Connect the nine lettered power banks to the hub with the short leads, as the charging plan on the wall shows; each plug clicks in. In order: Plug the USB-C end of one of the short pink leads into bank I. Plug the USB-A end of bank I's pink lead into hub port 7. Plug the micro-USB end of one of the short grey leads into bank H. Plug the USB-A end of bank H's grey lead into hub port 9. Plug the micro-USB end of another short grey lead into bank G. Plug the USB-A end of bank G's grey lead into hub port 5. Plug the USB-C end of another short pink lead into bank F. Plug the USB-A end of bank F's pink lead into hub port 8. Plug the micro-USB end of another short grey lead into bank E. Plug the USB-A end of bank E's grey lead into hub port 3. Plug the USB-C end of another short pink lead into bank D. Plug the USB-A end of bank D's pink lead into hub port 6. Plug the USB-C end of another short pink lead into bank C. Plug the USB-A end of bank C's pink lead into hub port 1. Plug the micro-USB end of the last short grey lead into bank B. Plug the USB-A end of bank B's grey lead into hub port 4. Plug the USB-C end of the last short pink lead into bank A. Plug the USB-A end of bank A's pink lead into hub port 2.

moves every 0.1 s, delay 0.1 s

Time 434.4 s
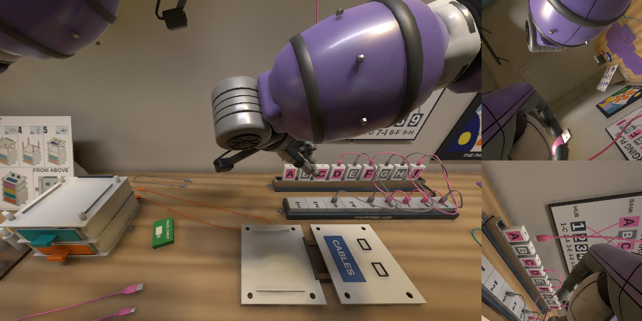C532 R534553325573568494517491598013t515527624i516567626m506543574r490540566e563496286 L521480336561505579421500561004t517467606i518440608m506455563r490457556e416513287 E500533

R470497523e468504507
R479495531e476506506
R483494534500499500500e478507505
R484493534
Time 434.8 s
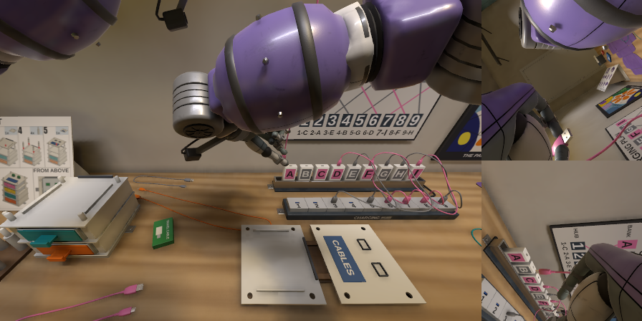C532 R520552333574566494517491598013t515527624i516567626m506543574r490540566e547497288 L521480336561505579421500561004t517467606i518440608m506455563r490457556e416513287 E500533

R485493534
R488495527
R492497519
R496498510
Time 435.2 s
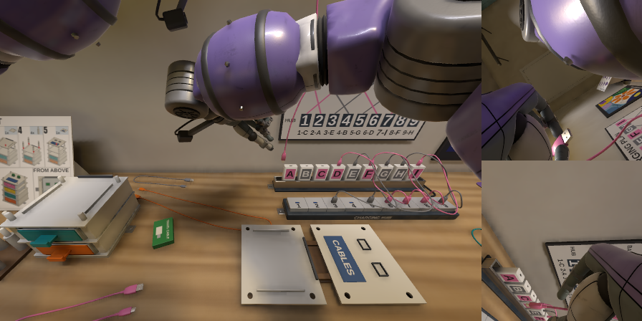C532 R513549347575566494516491598013t515527624i516567626m506543574r490540566e538501290 L521480336561505579421500561004t517467606i518440608m506455563r490457556e416513287 E500533

hold
hold
R501500500500500500500
R501500500i500499500
